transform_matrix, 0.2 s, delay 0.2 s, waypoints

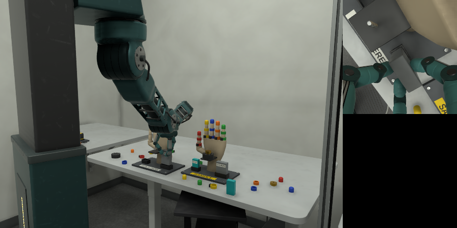R 496 393 92, 6 22 -98, 69 -72 -12, 23, tips 0 -18 150, 22 12 153, -15 8 150. Base. Camera -257 -669 459, 59 79 -14, 80 -60 0
matrix: 0.723 0.688 0.056 0.496 0.665 -0.716 0.215 0.393 0.188 -0.119 -0.975 0.092; gripper: 0.023; thumb: 0.000 -0.018 0.150; index: 0.022 0.012 0.153; middle: -0.015 0.008 0.150
base: 0.000 0.000 0.000

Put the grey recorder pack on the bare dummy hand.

matrix: 0.716 0.696 0.060 0.497 0.671 -0.709 0.219 0.392 0.195 -0.116 -0.974 0.088; gripper: 0.009; thumb: 0.000 -0.012 0.148; index: 0.006 0.004 0.145; middle: -0.007 0.004 0.146
